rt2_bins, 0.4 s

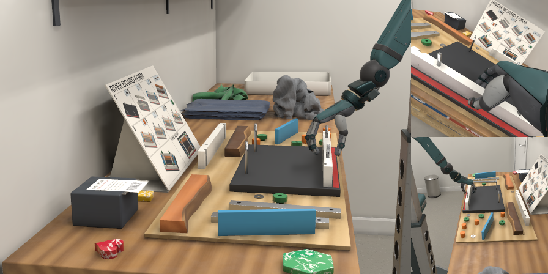R 207 -385 72, 27 -3 -96, -4 -100 2, 38, tips 15 20 124, 21 73 125, 4 73 125. Base. Camera 1733 -483 462, -96 -14 -23, -14 99 -1

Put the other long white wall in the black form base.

0 120 105 175 128 132 126 154 128 128 128 128 128 128 128 128 128 128 128 128
